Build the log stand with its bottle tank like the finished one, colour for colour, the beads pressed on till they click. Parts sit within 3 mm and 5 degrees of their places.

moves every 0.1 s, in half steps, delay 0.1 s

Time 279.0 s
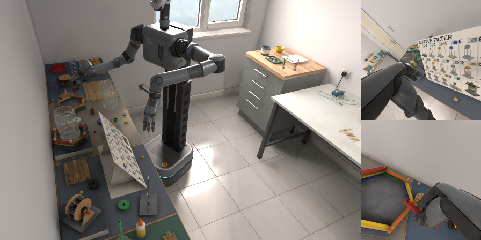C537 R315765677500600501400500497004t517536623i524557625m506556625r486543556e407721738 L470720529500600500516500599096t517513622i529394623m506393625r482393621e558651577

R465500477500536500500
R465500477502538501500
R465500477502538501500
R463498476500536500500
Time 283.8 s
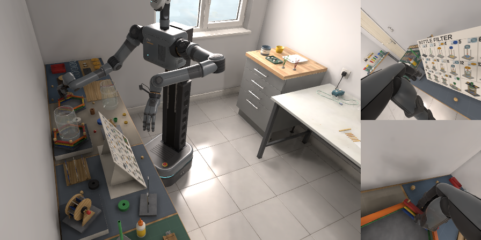C537 R296775663500600502419499558009t516534623i525560625m506559625r486543556e390716699 L470720529500600500516500599096t517513622i529394623m506393625r482393621e558651577

Rt500494500i501507499m500508499r500499505
Rt500496501i500504500m500505500r500499505
Rt500499501m500501500r500499505
Rr500499505
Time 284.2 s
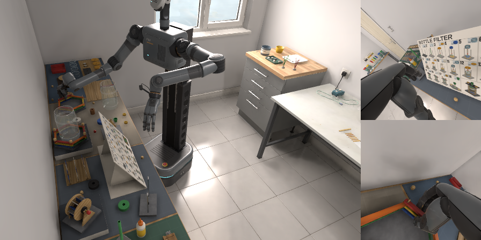C537 R296775663500600502419499558021t516528623i525566624m506566625r487542560e390716699 L470720529500600500516500599096t517513622i529394623m506393625r482393621e558651577

Rr500499505
R500498500
R500484500
R501464503
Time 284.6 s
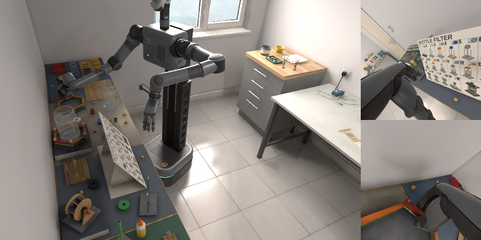C537 R296775663500600502419499558020t516529624i525566625m506565625r487540566e390716699 L470720529500600500516500599096t517513622i529394623m506393625r482393621e558651577

R506436509501502498500e498500522
R518420516501504498500
R540438538500508500500
R562468562498514499500
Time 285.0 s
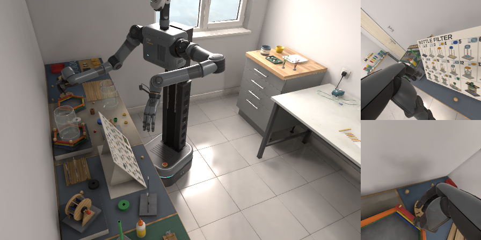C537 R297763665501600502420499560020t516529624i525565625m506565625r487540566e390717704 L470720529500600500516500599096t517513622i529394623m506393625r482393621e558651577

R574490574498518499500
R577498576500518500500
R577502576501518498500e562524562
R577502576501518498500
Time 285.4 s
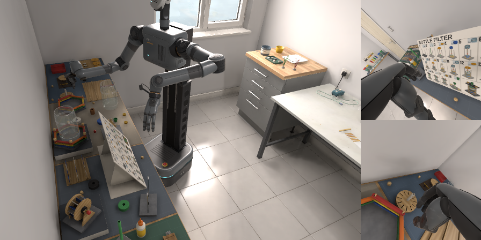C537 R312759680500600501427499568020t516529624i525565625m506565625r487540566e401724716 L470720529500600500516500599096t517513622i529394623m506393625r482393621e558651577

R577502576500518500500
R580502575500518500500
R577502576501518498500
R579502577501518498500e574502548
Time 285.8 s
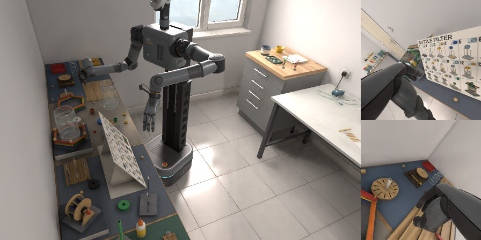C537 R328759696500600500437500577020t516529624i525565625m506565625r487540566e416728728 L470720529500600500516500599096t517513622i529394623m506393625r482393621e558651577

R577502576500518500500e576496549
R577502576500518500500e582492543
R577502576501518498500e583488537
R574502574501516498500e575478546
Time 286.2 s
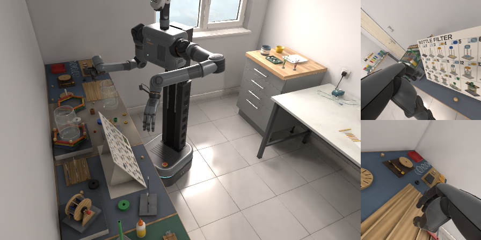C537 R345759712500600500448500585020t516529624i525565625m506565625r487540566e434727738 L470720529500600500516500599096t517513622i529394623m506393625r482393621e558651577

R566514564500514500500e563470553
R555530552500512500500e550466551
R532544532500508500500e524472540
R514552516e509484520
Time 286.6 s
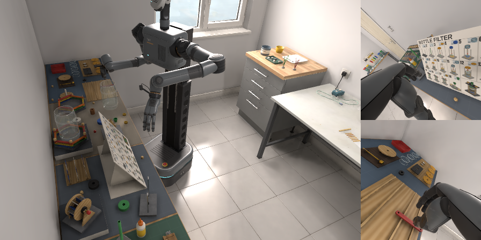C537 R359762726500600500457500590020t516529624i525565625m506565625r487540566e448721748 L470720529500600500516500599096t517513622i529394623m506393625r482393621e558651577

R504554505e502496504
R500554500
R500546500
R500534500
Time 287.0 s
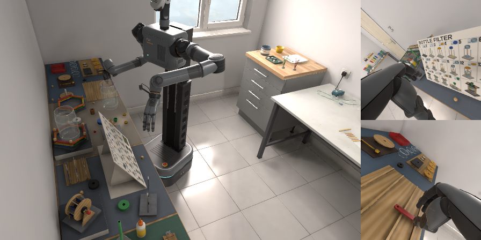C537 R361773728500600500458500591020t516529624i525565625m506565625r487540566e450720751 L470720529500600500516500599096t517513622i529394623m506393625r482393621e558651577

R500520500
hold
hold
hold
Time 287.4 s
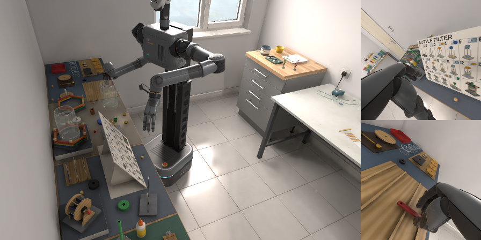C537 R361778728500600500458500591020t516529624i525565625m506565625r487540566e450720750 L470720529500600500516500599096t517513622i529394623m506393625r482393621e558651577

R498500499
R496502500
R493504500
R494508498501502498500
R497510501
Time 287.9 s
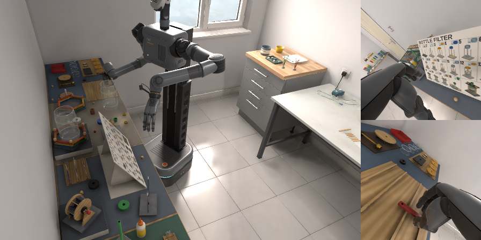C537 R360779728500600500458500591020t516529624i525565625m506565625r487540566e449721750 L470720529500600500516500599096t517513622i529394623m506393625r482393621e558651577

R500510500500500500500
R500508500
R500510500
R500510500
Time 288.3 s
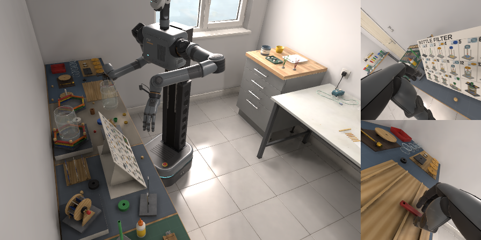C537 R360781728500600500459500591020t516529624i525565625m506565625r487540566e448721749 L470720529500600500516500599096t517513622i529394623m506393625r482393621e558651577

R500510500
R500510500
R500510500
R500500500t501500500
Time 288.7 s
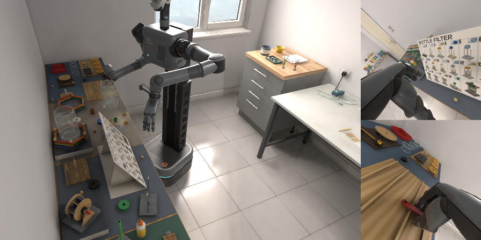C537 R360783728500600500459500591020t516529624i525565625m506565625r487540566e448721748 L470720529500600500516500599096t517513622i529394623m506393625r482393621e558651577

hold
hold
hold
hold
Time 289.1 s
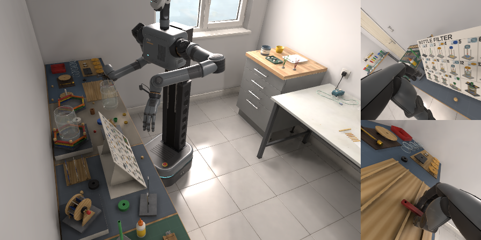C537 R360783728500600500459500591020t517529624i525565625m506565625r487540566e448721748 L470720529500600500516500599096t517513622i529394623m506393625r482393621e558651577

hold
R500498500t500504500i500496500m500497500
Rt500505500i499495500m500495500
R500498500t500505500i499494500m500495500
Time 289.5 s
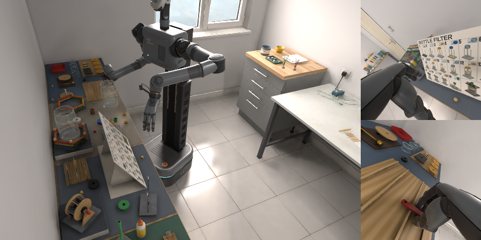C537 R360783728500600500459500591017t517531624i525563625m506563625r487540566e448721748 L470720529500600500516500599096t517513622i529394623m506393625r482393621e558651577

Rt500505500i499494500m500495500
Rt500505500i499494500m500495500
Rt500500499i500498500m500495500
Rt501514495i499492497m500494497r500500499
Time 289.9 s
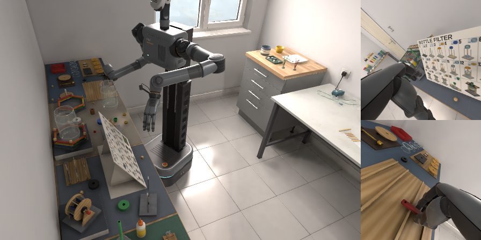C537 R360782728500600500459500591008t517534624i524558626m506558625r487540566e448721748 L470720529500600500516500599096t517513622i529394623m506393625r482393621e558651577

Rt503528488i499486494m500489493r500500497
R500498500t505538480i498481491m500484490
R500482500t506537481r500500497
R502464501r500500497
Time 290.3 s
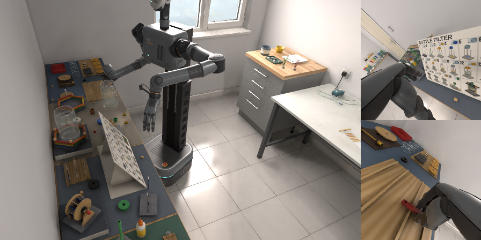C537 R360782728500600500459500591005t516536623i524557625m506557624r487540564e448721748 L470720529500600500516500599096t517513622i529394623m506393625r482393621e558651577

R500442500500498500500i498481491r500500497
R500428500500494500500r500500497
R499444497500482500500e502482527
R497468493500468500500r500501497e504474538
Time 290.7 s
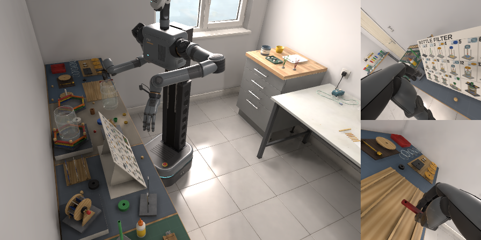C537 R360769728500600500455500590004t516536623i524557625m506557624r487541560e449720750 L470720529500600500516500599096t517513622i529394623m506393625r482393621e558651577

R495484492500462500500e506470539
R497490493500462500500
R497494493500462500500r500501499
R495494492500462500500
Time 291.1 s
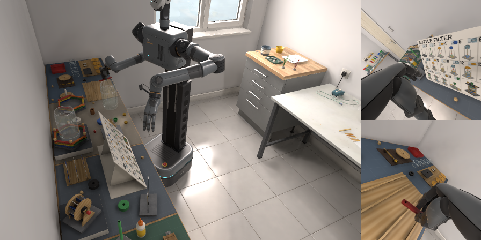C537 R359766727500600500433500574004t516536623i524557625m506557624r487542557e451714758 L470720529500600500516500599096t517513622i529394623m506393625r482393621e558651577

R495496492500462500500
R497498493500462500500
R497498493500462500500e501460536
R497498493498462499500
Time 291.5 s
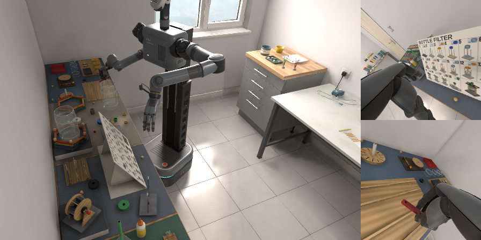C537 R359765725500600501414500551004t516536623i524557625m506557624r487542557e452707765 L470720529500600500516500599096t517513622i529394623m506393625r482393621e558651577

R497498493498462499500
R495498492500464500500
R495500492499464502500
R497500493499462502500e489458528
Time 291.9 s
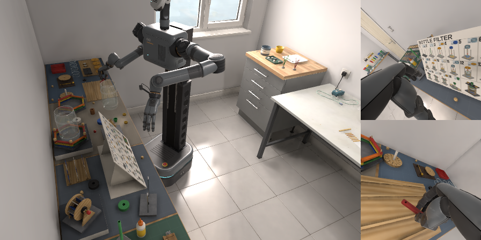C537 R358765723500600501403500525004t516536623i524557625m506557624r487542557e451699772 L470720529500600500516500599096t517513622i529394623m506393625r482393621e558651577

R497500493500462500500
R495498492500462500500
R495498492500462500500
R495500492498462499500
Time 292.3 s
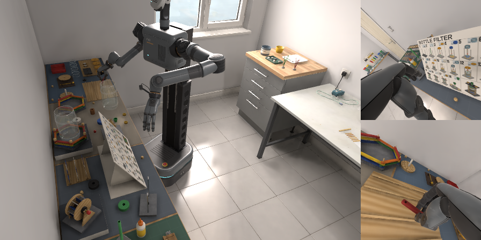C537 R357765722500600501400500496004t516536623i524557625m506557624r487542557e448690778 L470720530500600500516500599096t517513622i529394623m506393625r482393621e558651577

R497500491498462499500
R495500490500462500500
R494500491500462500500t508535482i498480491r500501499
R495498490500464500500
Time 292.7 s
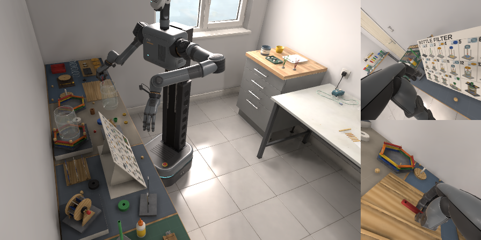C537 R356765719500600500405500468004t516536623i524557625m506557624r486542557e441681782 L470720529500600500516500599096t517513622i529394623m506393625r482393621e558651577

R495498490500464500500e468468508
R495500490500462500500e479484503
R496500488500462500500e476486501
R494498487500462500500e468482501
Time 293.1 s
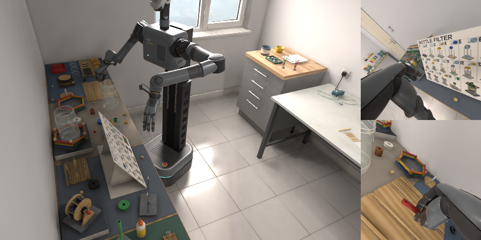C537 R355765717500600500418500442004t517536623i524557625m506557624r486543556e434674784 L470720529500600500516500599096t517513622i529394623m506393625r482393621e558651577

R493498486500462500500e458476499
R492500483500462500500e452472497
R491500480500462500500e447470494
R490498479500462500500e438466489
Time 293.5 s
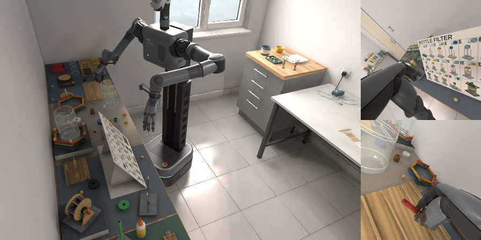C537 R354765714500600500438500421004t517536623i524557625m506557624r486543556e425669784 L470720529500600500516500599096t517513622i529394623m506393625r482393621e558651577

R491498477500462500500e428458482
R489500476500462500500e436470480
R491502477501464498500e460502484
R491498477501464498500e483534489
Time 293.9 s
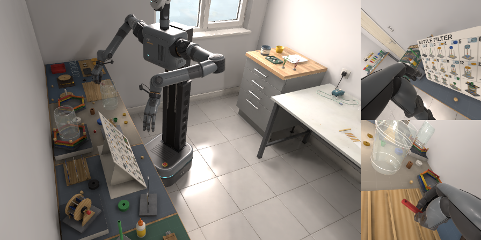C537 R352765709499600500463500407004t517536623i524557625m506557624r486543556e411662780 L470720529500600500516500599096t517513622i529394623m506393625r482393621e558651577

R492498478500462500500
R494498477500460500500
R492500476500460500500
R489500476500462500500
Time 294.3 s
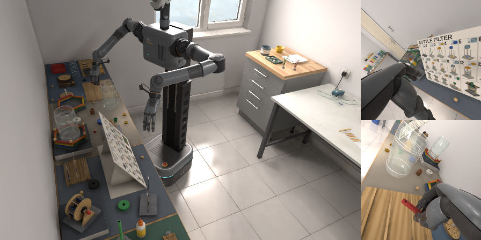C537 R350765704500600500491500400004t517536623i524557625m506557624r486543556e407669778 L470720530500600500516500599096t517513622i529394623m506393625r482393621e558650577

R488500478501464498500
R491500477501464498500
R491498477500462500500
R491498477500462500500
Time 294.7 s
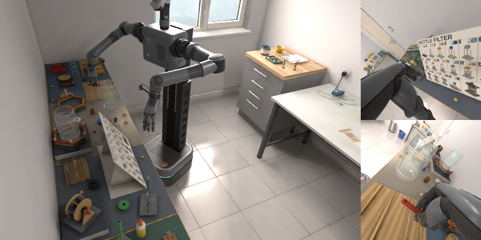C537 R348765699500600500520500402004t517536623i524557625m506557624r486543556e400674773 L470720529500600500516500599096t517513622i529394623m506393625r482393621e558650577

R491500477500462500500
R490500475500462500500t505535482i498479490
R489498474500462500500
R489498474502464501500
